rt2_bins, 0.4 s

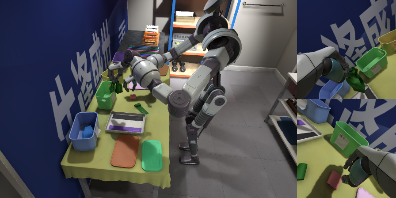R 653 -24 79, 1 0 -100, 97 23 1, 22, tips 21 37 153, 30 79 155, 6 79 155. L 712 233 347, 13 3 -99, -98 18 -12, 0, tips 24 -54 151, 31 -68 154, 8 -62 153. Base. Camera 384 1386 1125, 6 -78 -63, -100 -9 2

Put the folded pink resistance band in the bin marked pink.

0 116 139 120 128 129 128 208 128 128 128 128 128 128 128 128 128 172 75 153 131 114 110 255 128 128 128 128 128 128 128 128 128 128 128 128
